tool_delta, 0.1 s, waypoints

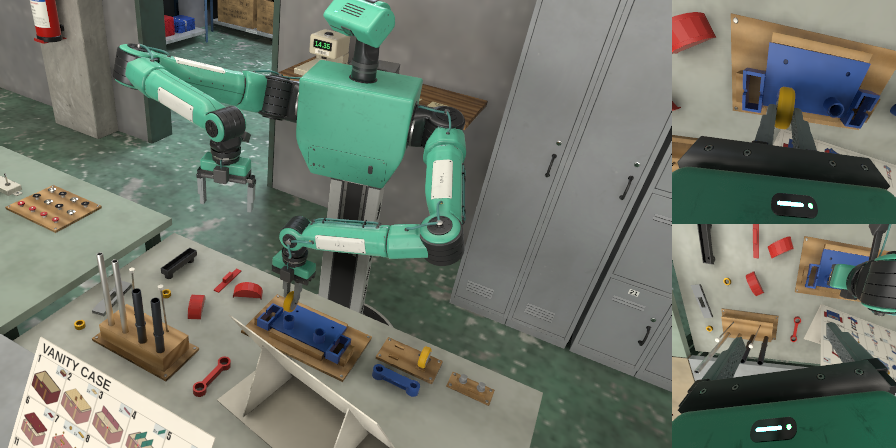R -198 720 1145, 0 100 0, 99 0 -16, 110. L -20 1002 1142, 0 100 -1, 89 0 -46, 21. Base. Camera 1141, 6 55 83, 99 -10 0

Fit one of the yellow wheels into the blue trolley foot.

R500500500499501500500 L485447512500500501479 B500500500
